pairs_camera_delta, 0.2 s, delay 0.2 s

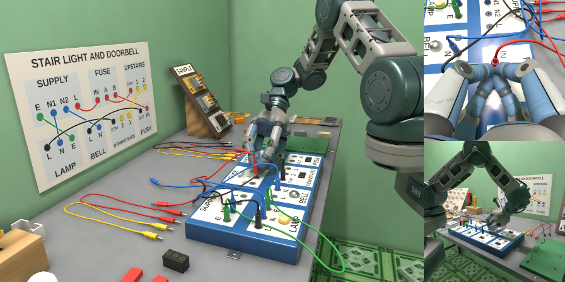R 120 56 801, -34 85 -40, -36 28 89, 1, tips 0 -12 159, 14 0 159, 0 8 158, -11 0 158. Base. Camera 396, -5 -94 -33

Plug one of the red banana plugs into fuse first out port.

position x=+0 y=+4 z=+3 rotation rx=+0.1 ry=+0.0 rz=+0.1 grip=-1 thumb thumb_x=+0 thumb_y=+26 thumb_z=-17 index index_x=-36 index_y=+0 index_z=-27 middle middle_x=+0 middle_y=-34 middle_z=-27 ring ring_x=+34 ring_y=+0 ring_z=-26 | base forward=+0 left=+0 turn_left=+0.0
